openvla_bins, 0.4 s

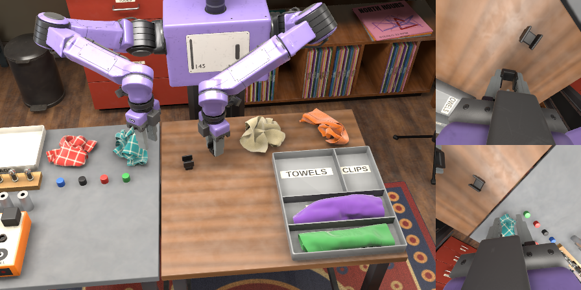R -202 -13 1469, 3 75 66, -51 58 -64, 33. L -9 7 1534, 2 69 72, -54 -60 59, 32. Base. Camera 1177, -2 -69 -72

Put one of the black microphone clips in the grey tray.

128 128 128 128 128 128 90 171 124 108 129 139 139 81 128 128 128
